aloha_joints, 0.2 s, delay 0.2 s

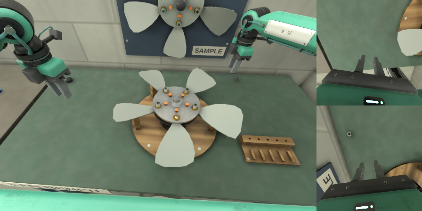R joints 101 38 -106 70 -78 84 116, 725 -317 121, 0 1 -100, -100 -5 0, 30. L joints 101 69 -84 125 -77 101 -140, 443 322 205, 0 0 -100, -29 -96 0, 26. Torso joints 608. Base. Head 3 50. Camera 132 4 533, 64 3 -77, 5 -100 0
[1.766, 1.209, -1.465, 2.186, -1.346, 1.763, -2.437, 0.24, 1.764, 0.672, -1.852, 1.216, -1.366, 1.466, 2.032, 0.28, 0.608, 0.000, 0.000, 0.000, 0.048, 0.871]

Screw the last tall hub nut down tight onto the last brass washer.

[1.766, 1.209, -1.464, 2.186, -1.345, 1.763, -2.437, 0.24, 1.650, 0.603, -1.847, 0.876, -1.370, 1.421, 1.832, 0.28, 0.608, 0.000, 0.000, 0.000, 0.045, 0.872]
